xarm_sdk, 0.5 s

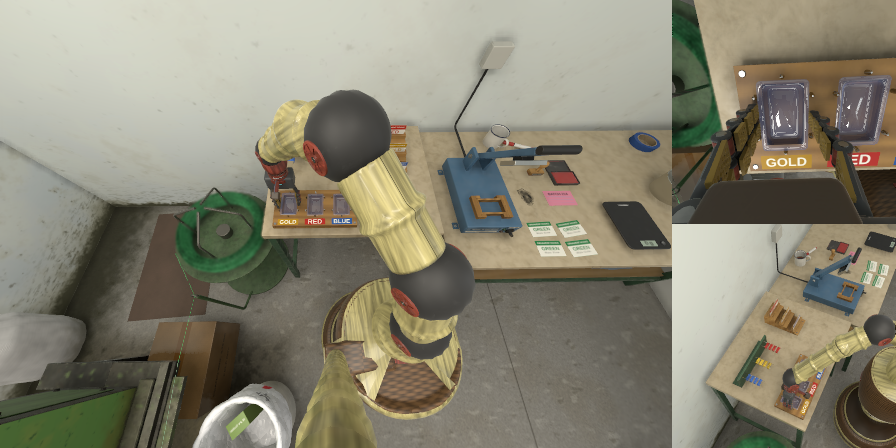R 523 327 849, 1 1 -100, -9 -100 -1, 65. Base. Camera 39 189 1608, 44 -5 -90, -10 -99 0
arm.set_servo_cartesian([522.8, 326.8, 849.2, -179.7, -0.4, -5.0])
arm.set_gripper_position(416)
base.move(0.0, 0.0, 0.0)

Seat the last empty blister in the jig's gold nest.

arm.set_servo_cartesian([522.6, 326.9, 845.7, -179.8, -0.4, -5.0])
arm.set_gripper_position(512)
base.move(-0.1, 0.0, 0.0)
